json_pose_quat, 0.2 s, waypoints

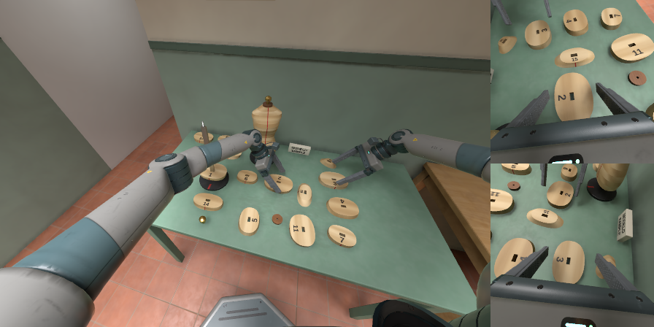R 628 -495 74, 20 55 -81, 96 -27 6, 119. L 629 -222 40, -23 -53 -81, -92 39 0, 119. Base. Camera 137 -11 668, 70 -6 -71, -9 -100 0
{"right": {"position": [0.628, -0.495, 0.074], "rotation": [0.161, -0.753, -0.583, -0.260], "gripper": 0.119}, "left": {"position": [0.629, -0.222, 0.040], "rotation": [0.254, 0.526, -0.794, 0.168], "gripper": 0.119}, "base": [0.000, 0.000, 0.000]}

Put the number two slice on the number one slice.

{"left": {"position": [0.630, -0.222, 0.020], "rotation": [0.253, 0.527, -0.794, 0.169]}}
